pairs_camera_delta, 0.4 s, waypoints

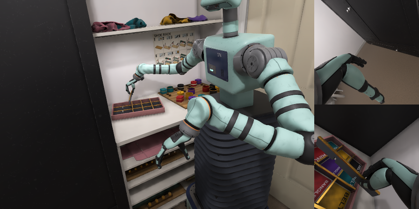R -196 -84 1443, 4 93 36, -100 5 -2, 0, tips 13 33 104, 18 45 105, 3 45 105. L 55 186 636, 9 91 40, 97 -18 18, 81, tips 13 10 103, 18 -89 104, 3 -90 105. Base. Camera 590, -9 -91 -40

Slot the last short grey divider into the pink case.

R: position x=-68 y=+48 z=-28 rotation rx=-1.5 ry=-8.6 rz=-2.6 thumb thumb_x=+1 thumb_y=+11 thumb_z=-4 index index_x=-1 index_y=-8 index_z=-3 middle middle_x=+0 middle_y=-4 middle_z=-2 | L: position x=+0 y=+0 z=+0 | base forward=+0 left=+0 turn_left=+0.0
